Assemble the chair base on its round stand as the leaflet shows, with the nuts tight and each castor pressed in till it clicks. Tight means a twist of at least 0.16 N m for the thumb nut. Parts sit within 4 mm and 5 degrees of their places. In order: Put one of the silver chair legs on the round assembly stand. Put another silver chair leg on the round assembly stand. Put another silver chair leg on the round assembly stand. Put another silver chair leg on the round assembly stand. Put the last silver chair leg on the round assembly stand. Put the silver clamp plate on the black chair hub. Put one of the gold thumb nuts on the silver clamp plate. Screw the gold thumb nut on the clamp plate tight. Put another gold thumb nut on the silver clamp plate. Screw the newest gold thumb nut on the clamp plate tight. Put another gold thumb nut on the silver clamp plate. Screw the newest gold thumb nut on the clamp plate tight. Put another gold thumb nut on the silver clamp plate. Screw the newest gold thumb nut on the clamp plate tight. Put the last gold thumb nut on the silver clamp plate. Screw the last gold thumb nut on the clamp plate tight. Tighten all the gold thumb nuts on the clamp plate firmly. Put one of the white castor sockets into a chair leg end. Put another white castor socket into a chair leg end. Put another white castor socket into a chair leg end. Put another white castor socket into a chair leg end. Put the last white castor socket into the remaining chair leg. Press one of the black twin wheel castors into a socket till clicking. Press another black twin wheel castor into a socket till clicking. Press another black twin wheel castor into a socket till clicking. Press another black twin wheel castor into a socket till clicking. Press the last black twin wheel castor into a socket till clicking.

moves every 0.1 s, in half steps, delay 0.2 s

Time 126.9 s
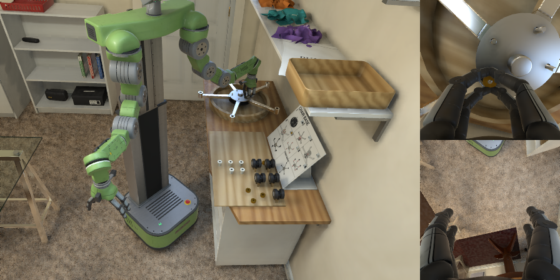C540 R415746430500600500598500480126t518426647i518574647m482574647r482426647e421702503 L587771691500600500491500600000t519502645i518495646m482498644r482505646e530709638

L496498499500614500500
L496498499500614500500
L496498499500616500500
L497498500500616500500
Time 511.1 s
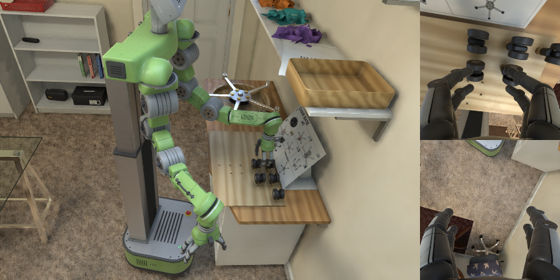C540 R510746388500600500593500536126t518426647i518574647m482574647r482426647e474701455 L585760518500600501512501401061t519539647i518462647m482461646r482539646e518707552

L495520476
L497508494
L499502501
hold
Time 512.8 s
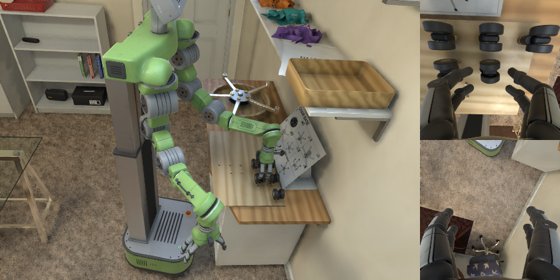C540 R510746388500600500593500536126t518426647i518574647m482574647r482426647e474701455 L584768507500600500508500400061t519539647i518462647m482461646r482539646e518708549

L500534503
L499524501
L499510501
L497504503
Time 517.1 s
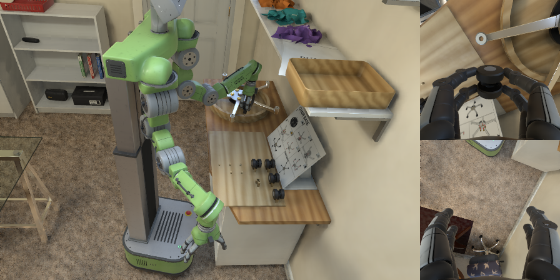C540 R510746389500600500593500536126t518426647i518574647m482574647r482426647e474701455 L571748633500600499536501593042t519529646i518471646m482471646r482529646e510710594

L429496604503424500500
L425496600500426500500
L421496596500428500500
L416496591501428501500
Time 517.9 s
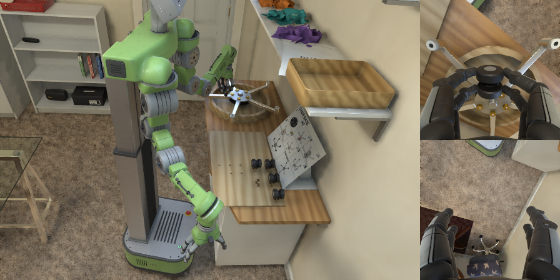C540 R510746389500600500593500536126t518426647i518574647m482574647r482426647e474701455 L538747676500600499431501572042t519529646i518471646m482471646r482529646e502710613

L399496572501434501500t500467486m500547476r500453476
L398496565501436501500
L399498561503440500500
L407502555503444500500
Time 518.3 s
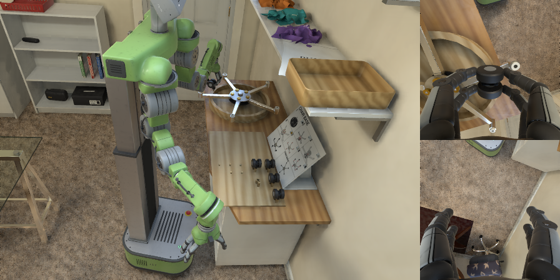C540 R510746389500600500593500536126t518426647i518574647m482574647r482426647e474701455 L516747692500600499404500529042t519529646i518471646m482471646r482529646e494709623

L434512539501458501500
L461520523500476500500
L483516509500490500500
L494506500
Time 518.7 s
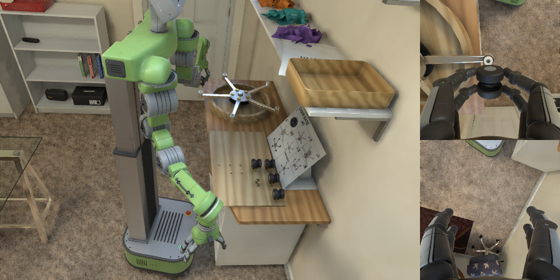C540 R509746389500600500593500536126t518426647i518574647m482574647r482426647e474701455 L501750702500600499400500497042t519529646i518471646m482471646r482529646e488707629

L500498497503500500500
hold
Le500482497
hold
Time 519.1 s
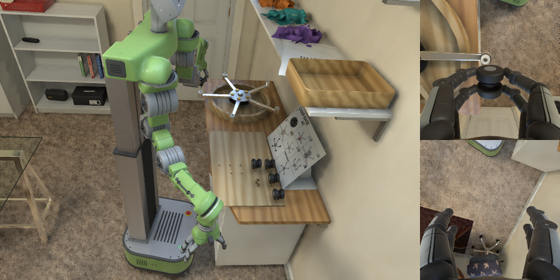C540 R510746389500600500593500536126t518426647i518574647m482574647r482426647e474701455 L500751702500600500400500496042t519529646i518471646m482471646r482529646e488708628

hold
hold
L499498496
hold
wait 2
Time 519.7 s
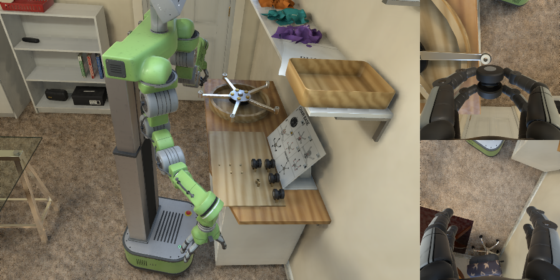C540 R510746389500600500593500536126t518426647i518574647m482574647r482426647e474701455 L500751702500600500400500496042t519529646i518471646m482471646r482529646e488708628

hold
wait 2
L497502486
L494504475
L494508472499500501500
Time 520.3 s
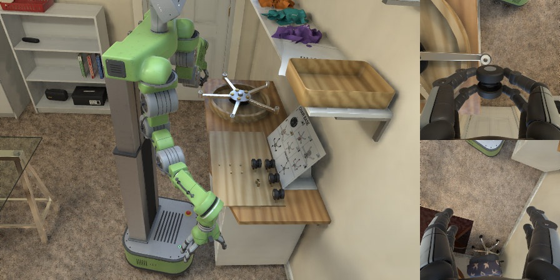C540 R510746389500600500593500536126t518426647i518574647m482574647r482426647e474701455 L500751701500600500400500496042t519529646i518471646m482471646r482529646e488709627

L495508476
L498506484
L499502493
hold
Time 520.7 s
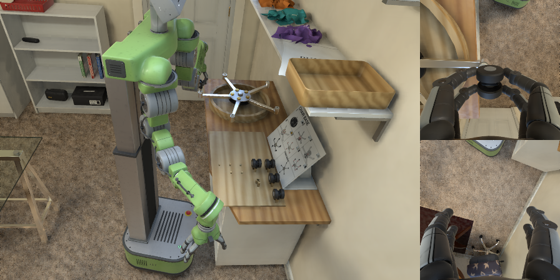C540 R510746389500600500593500536126t518426647i518574647m482574647r482426647e474701455 L500753696500600500400500496042t519529646i518471646m482471646r482529646e488712623

hold
hold
L499502501
L499506501
L499508499
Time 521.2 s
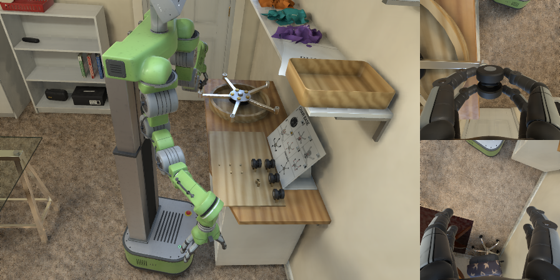C540 R510746389500600500593500536126t518426647i518574647m482574647r482426647e474701455 L500753696499600500400499496042t519529646i518471646m482471646r482529646e488712623

L499508499
hold
L499500499
hold
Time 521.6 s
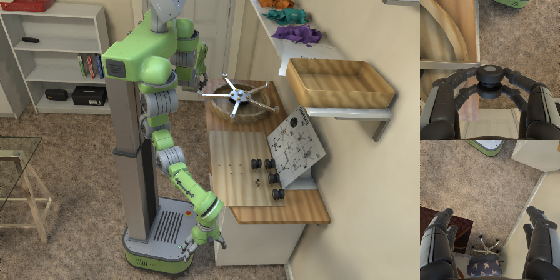C540 R510746389500600500593500536126t518426647i518574647m482574647r482426647e474701455 L500755696500600499400499496042t519529646i518471646m482471646r482529646e488712623

hold
L499510499
L499522499
L499524499
L499520499
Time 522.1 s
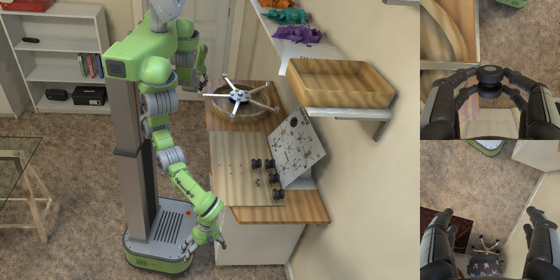C540 R510746389500600500593500536126t518426647i518574647m482574647r482426647e474701455 L500757696499600499400499496042t519529646i518471646m482471646r482529646e487713622

L497526497
L499532499r501452475
L500532497t500465485m500547476
Lt500465484i500549474m500548474r500451474
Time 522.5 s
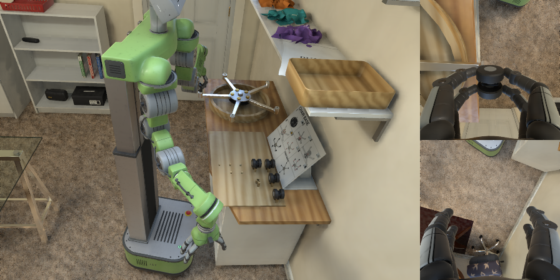C540 R509747388500600500593500536126t518426647i518574647m482574647r482426647e474701455 L500759696500600501400500496042t519529646i518471645m482471645r482529646e487713622

hold
hold
L499524499t500472489i500540482m500539483r500460482
L499516499t500490498i500515497m500515497r500485497
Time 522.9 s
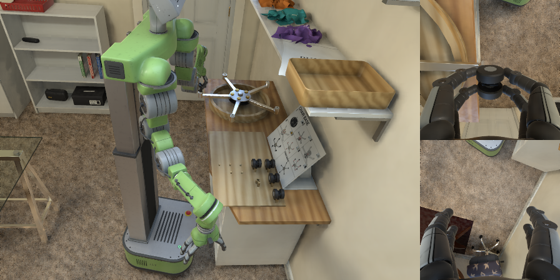C540 R509747388500600500593500536126t518426647i518574647m482574647r482426647e474701455 L500759696500600501400500496042t519529645i518471645m482471645r482530646e487713622

L499506499t500501500i500500501m500500501r500500501
L499498499t500501500i500499500m500499500r500501500
L499498499t500502500i500499500m500499500r500501500
L499498499500500500500t500502500i500499500m500499500r500501500
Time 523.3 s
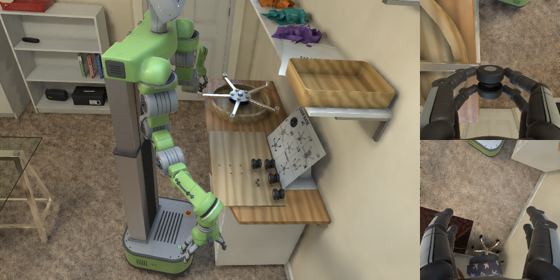C540 R510746389500600500593500536126t518426647i518574647m482574647r482426647e474701455 L500759696500600500400500496047t519532646i518469646m482469646r482532646e487713622

L499496499t500505500i500494500m500495500r500505500
L497490497t500507500i500492500m500492500r500508500
L499474499t500505500r500506500
L499460499t500502501i500497501m500496501
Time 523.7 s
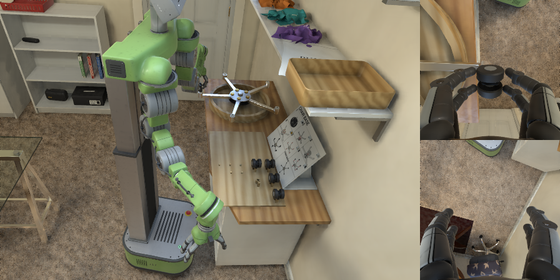C540 R509746389500600500593500536126t518426647i518574647m482574647r482426647e474701455 L500758696500600500400500496056t519536646i518464646m482465646r482536646e487713622

L500452500
L499456499
L499472499
hold
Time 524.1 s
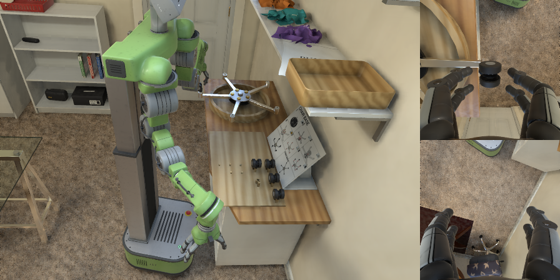C540 R510746389500600500593500536126t518426647i518574647m482574647r482426647e474701455 L500749696500600500400500496061t519538647i518461647m482461647r482539646e488710624

hold
hold
hold
B500499500
L499498499 B502492500
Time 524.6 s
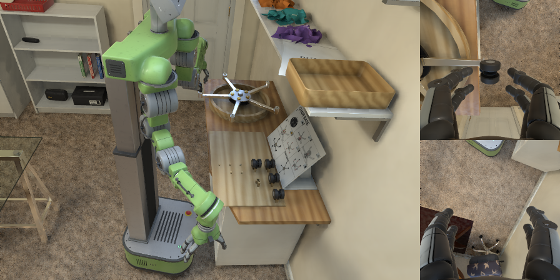C540 R510746389500600500593500536126t518426647i518574647m482574647r482426647e474701455 L500748696500600500400500496061t519538647i518461647m482461647r482539646e488710624

B504478500
B507464499
B509453499
B510447499
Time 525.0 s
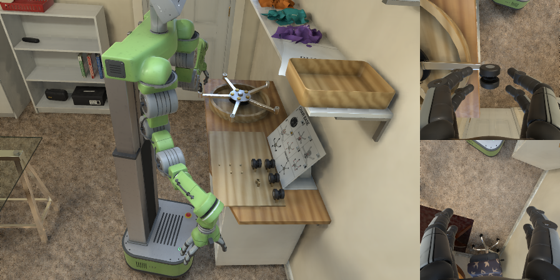C540 R509745379500600499593500536126t518426647i518574647m482574647r482426647e474701445 L500749686500600499400500496061t519538647i518461647m482461647r482539646e488710615

B510446499
B509451498
B508461499
B505475500
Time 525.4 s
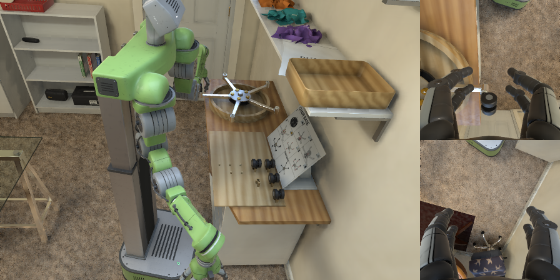C540 R509747355500600501593500536126t518426647i518574647m482574647r482426647e474701423 L501746662500600501400500497061t519538647i518461647m482461647r482539646e489710592

B502490500
hold
hold
hold
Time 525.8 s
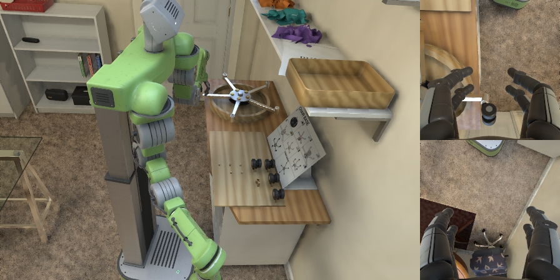C540 R509746350500600500593500536126t518426647i518574647m482574647r482426647e474701416 L501747657500600500400500497061t519538647i518461647m482461647r482539646e489710586

hold
hold
hold
hold
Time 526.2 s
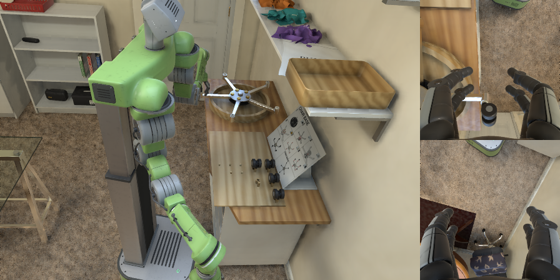C540 R509746350500600500593500536126t518426647i518574647m482574647r482426647e474701416 L501748657500600500400500497061t519538647i518461647m482461647r482539646e489710586

hold
hold
L521502487500506500500
L546500470500512500500
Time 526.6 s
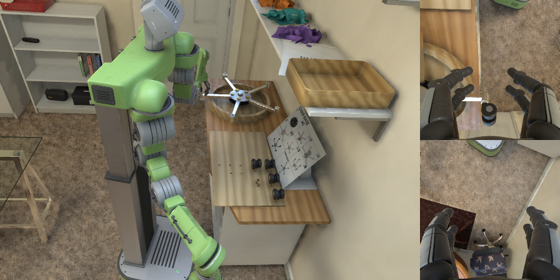C540 R509746350500600500593500536126t518426647i518574647m482574647r482426647e474701416 L501748657500600500400500497061t519538647i518461647m482461647r482539646e489710586

L573500451500518500500
L595502439500522500500
L604506431500524500500
L604506428499526499500
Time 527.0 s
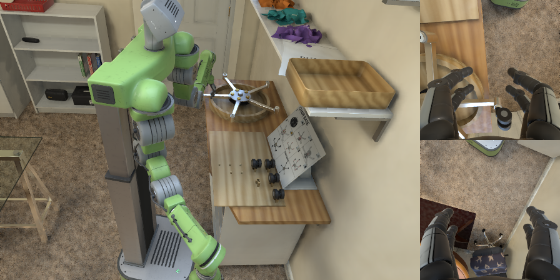C540 R509746350500600500593500536126t518426647i518574647m482574647r482426647e474701416 L520748646499600500401499512061t519538647i518461647m482461647r482539646e495712579

L601506425499528499500
L597504424499528499500
L594504418499528499500
L592504414499528499500
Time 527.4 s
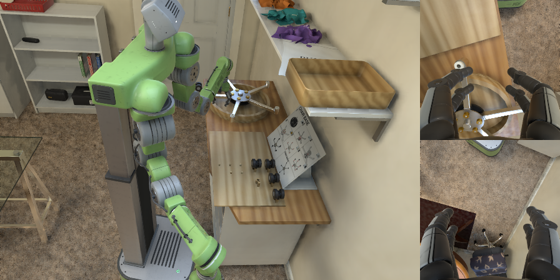C540 R509746350500600500593500536126t518426647i518574647m482574647r482426647e474701416 L542750630499600500405499532061t519538647i518461647m482461647r482539646e502714571

L587506411499526499500
L584504409499526499500
L579506404499528499500
L575506400499528499500
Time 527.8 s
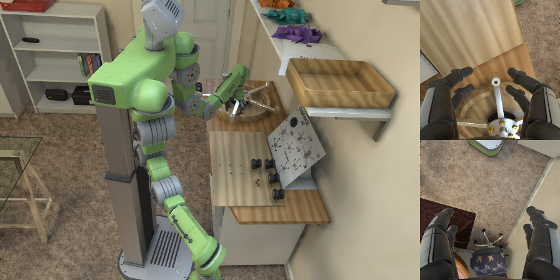C540 R509746350500600500593500536126t518426647i518574647m482574647r482426647e474701416 L559751613499600500413499549061t519538647i518461647m482461647r482539646e508716562

L571504399499528499500
L568504396499528499500
L562504393499528499500
L560504390499528499500
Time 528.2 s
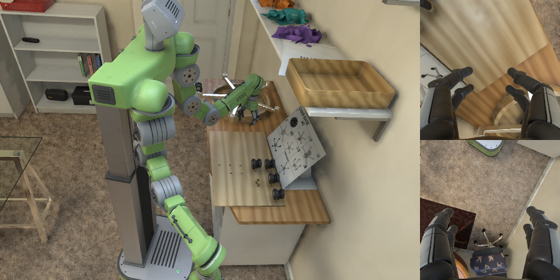C540 R509746350500600500593500536126t518426647i518574647m482574647r482426647e474701416 L576752590499600501425499566061t519538647i518461647m482461647r482539646e514717554

L555504389497528497500
L551504388497528497500
L547504386499528499500
L542504382499528499500
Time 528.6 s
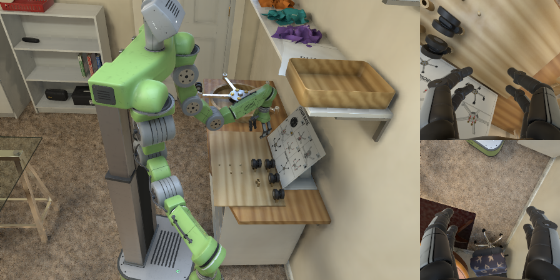C540 R509746350500600500593500536126t518426647i518574647m482574647r482426647e474701416 L589754566499600500441499581061t519538647i518461647m482461647r482539646e519717546

L537504379499526499500
L531504379499526499500
L528504379499526499500
L524502378499526499500
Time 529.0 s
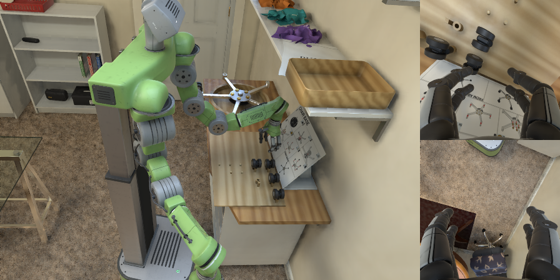C540 R509746350500600500593500536126t518426647i518574647m482574647r482426647e474701416 L598755539499600501459499591061t519538647i518461647m482461647r482539646e524716537

L517502377499526499500
L511504377499526499500
L507504378499524499500
L503504380497522497500
